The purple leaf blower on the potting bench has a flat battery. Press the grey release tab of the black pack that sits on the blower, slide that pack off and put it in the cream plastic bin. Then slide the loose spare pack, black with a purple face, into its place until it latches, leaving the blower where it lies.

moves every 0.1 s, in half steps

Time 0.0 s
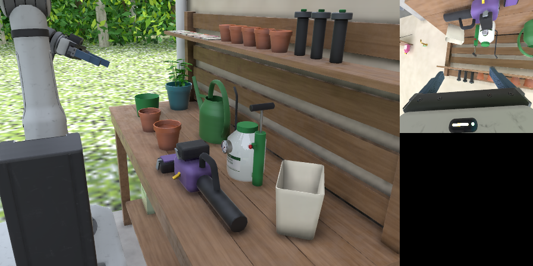C521 R426547522591541497495520598110e410498442

hold
R513510500502506506500
R532528503505518516500
R554544504507530525500
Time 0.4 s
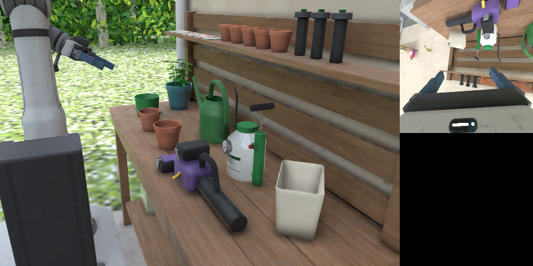C521 R430551523587548490502517598110e410498443

R565556506509538531500
R569560508513542533500
R569562508514542532500
R567562509515542529500
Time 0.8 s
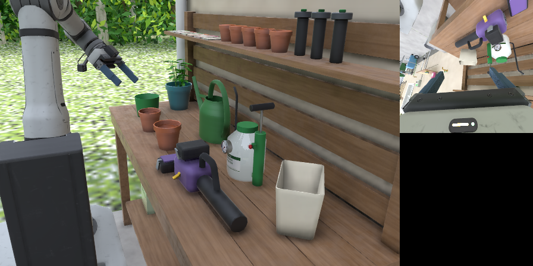C521 R445564524567568471529512595110e412499450

R566562510516544528500
R567562512518546527500
R567562512519546525500
R564564511519544525500
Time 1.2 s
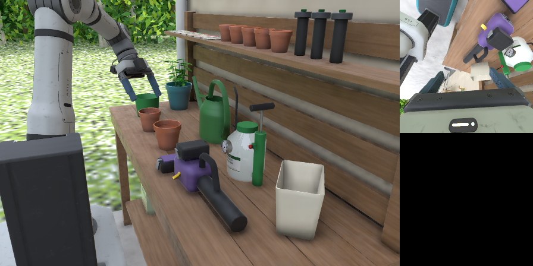C521 R459577527541583462557509582110e418501460

R563566513520544523500
R561566514520546523500
R558566516521546521500
R555566516521546521500
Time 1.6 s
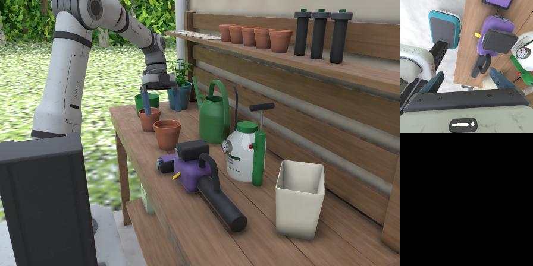C521 R472591530513593466580511559110e428505468

R551566514520546520500
R549564515522546519500
R547562515522548519500
R541562514521548517500
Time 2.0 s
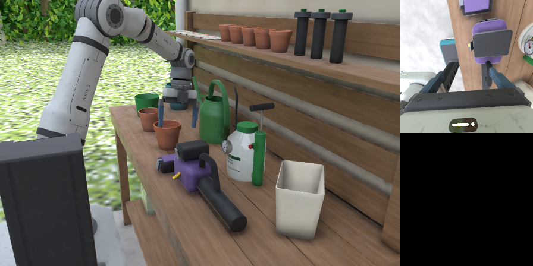C521 R482605533489597480594517530110e440509473

R535562513519548518500
R531560514519548518500
R530556512518550517500
R522540509513538513500
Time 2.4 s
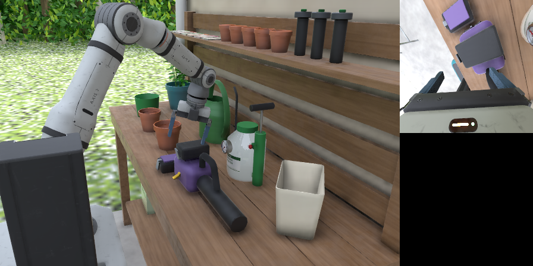C521 R488618535473596499596527499110e450514475

hold
R501502502
hold
hold
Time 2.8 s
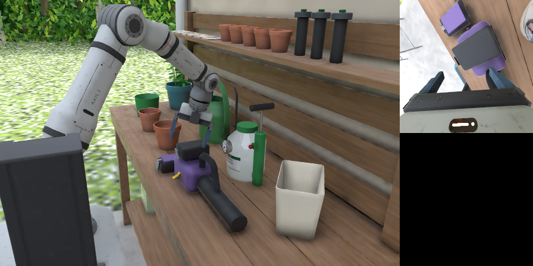C521 R489619536472596501596528496110e452515475

R500514500
R498534501
R498552501
R501562502
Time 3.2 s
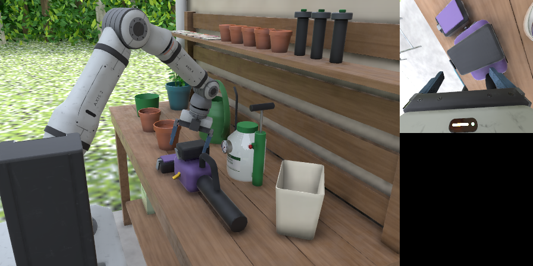C521 R489627536472596501596529496110e454517477

R500554500
R500538500
R500528500
R500524500502500499494
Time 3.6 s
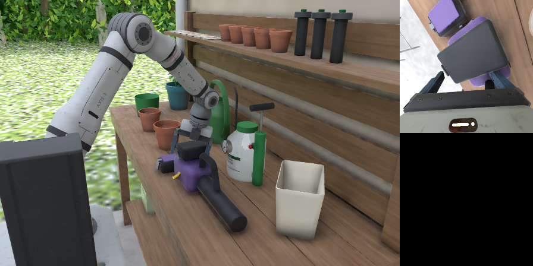C521 R489634536472596501596528496108e457520480

R500522500500502500500
R501520502499504506493
R500518503500506510500
R500516503499508511494
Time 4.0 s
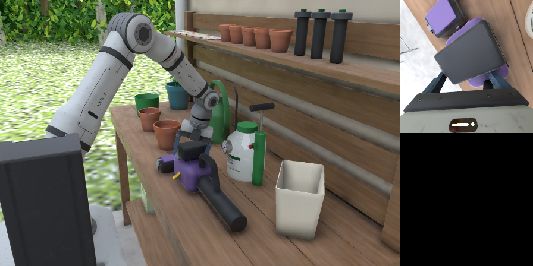C521 R490634536473596502596527494098e457520480

R501518504499510511500
R500518503500510513495
R500516503500510513500
R500516503500510513496
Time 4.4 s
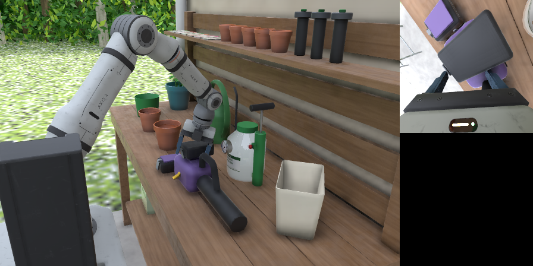C521 R492634537471596504595529488087e459521480

R500518503501512512500
R498518501503512513500
R498518501500510513500
hold
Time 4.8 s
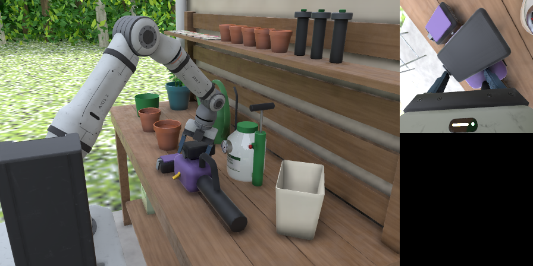C521 R492634538468595506593532483084e460522480

hold
R496516498500502507507
R496492498
R496466501502504506515
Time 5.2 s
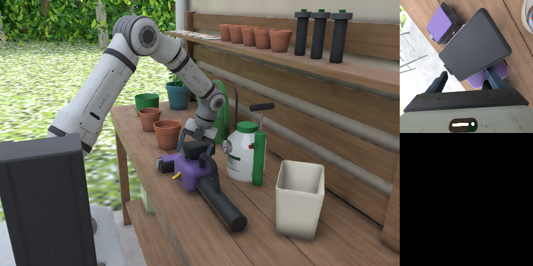C521 R492633538467594507593534483095e460522480

R495442504508512501500
R490434507516520495500
R489448511523530487500
R491468514528536484500
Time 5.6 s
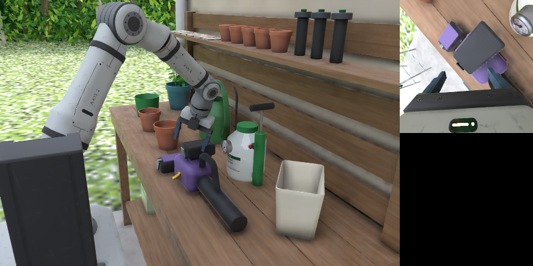C521 R490621540476594524591531471099e453514472

R491482514528540481500
R493492513525540481500
R494496512523542477500
R496498511520542477500
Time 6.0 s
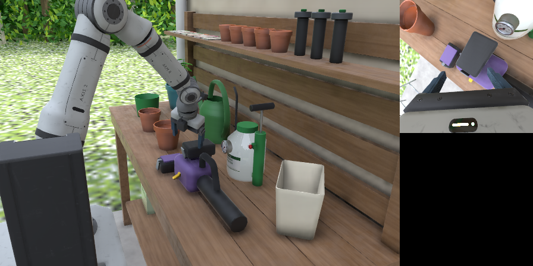C521 R489620543501589545583525450099e443506464

R497500510519542475500
R499504508515542473500
R498506507514542472500
R498506507510542470500
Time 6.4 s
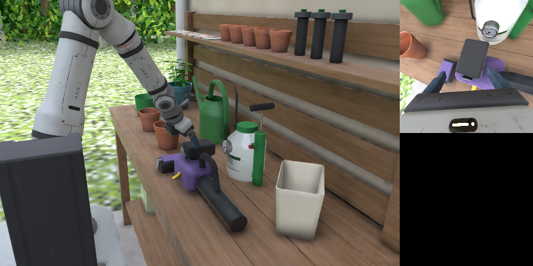C521 R488620544532581550568517429099e435504462

R500508503506542468500
R500514503503540468500
R499518506500538464500
R499520506497536467500
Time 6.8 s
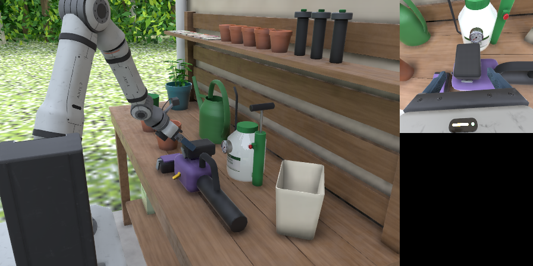C521 R488623545560570539550505414099e431506471

R500514503497524480500
hold
hold
hold
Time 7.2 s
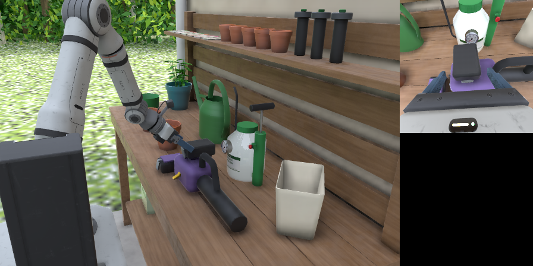C521 R488625545569565532541500409099e430509477

R511514504
R522530509
R529536511499500498500
R524532509
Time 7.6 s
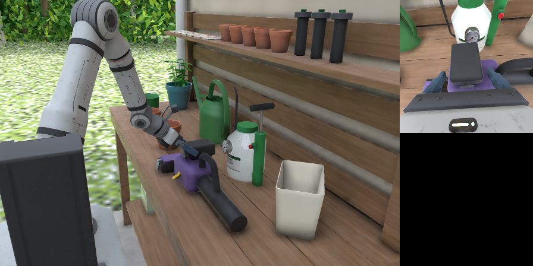C521 R492630547570564531541500409099e433512482

R514518505
R506506501
R500500500
R500500500500500500460
R500500500500500500460
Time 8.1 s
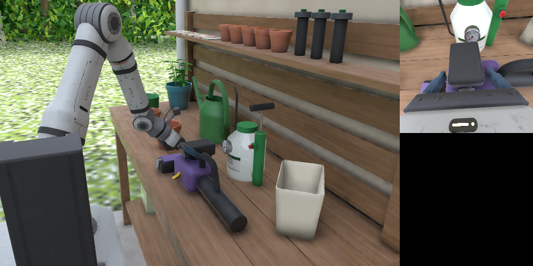C521 R494632547570564531541500409099e435514484

R500500500500500500460
R500500500500500500460
R500500500500500500460
R500500500500500500460
